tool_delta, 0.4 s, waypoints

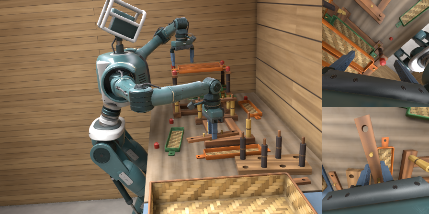R 172 557 1270, 0 100 0, -23 0 97, 29. L 95 354 1826, 0 100 1, -87 0 -49, 110. Base. Camera 1478, -2 31 95, 100 8 0

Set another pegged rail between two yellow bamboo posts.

R402596454499500517471 L500500500500500500500 B500500500
